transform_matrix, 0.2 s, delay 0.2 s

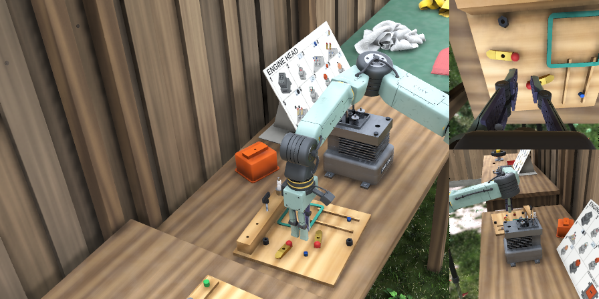R 454 396 75, 1 -1 -100, 40 -92 1, 22. Base. Camera -440 1065 1088, 73 -39 -56, -53 -84 -11
matrix: 0.918 0.397 0.006 0.454 0.397 -0.918 -0.007 0.396 0.002 0.009 -1.000 0.075; gripper: 0.022
base: 0.000 0.000 0.000

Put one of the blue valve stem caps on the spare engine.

matrix: 0.918 0.397 0.004 0.431 0.397 -0.918 0.001 0.416 0.004 0.001 -1.000 0.059
